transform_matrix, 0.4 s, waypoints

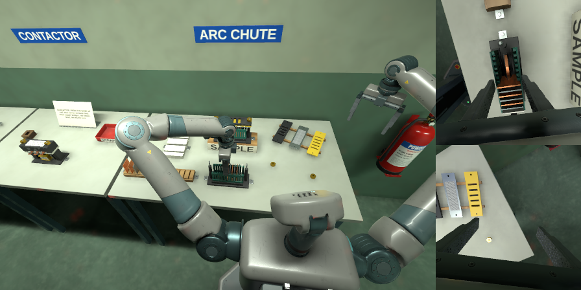R 602 -360 277, 0 0 -100, -58 -81 0, 128. L 439 239 109, 0 0 -100, 100 -1 0, 60. Base. Camera -168 156 923, 67 13 -73, 13 -99 -6
right matrix: 0.814 -0.582 0.002 0.602 -0.582 -0.814 0.001 -0.360 0.001 -0.002 -1.000 0.277; gripper: 0.128
left matrix: 0.008 1.000 -0.003 0.439 1.000 -0.008 0.002 0.239 0.002 -0.003 -1.000 0.109; gripper: 0.060
base: 0.000 0.000 0.000

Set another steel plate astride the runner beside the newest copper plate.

right matrix: 0.814 -0.581 0.002 0.602 -0.581 -0.814 0.000 -0.361 0.002 -0.001 -1.000 0.277
left matrix: 0.008 1.000 0.005 0.440 1.000 -0.008 0.005 0.290 0.005 0.005 -1.000 0.133; gripper: 0.066
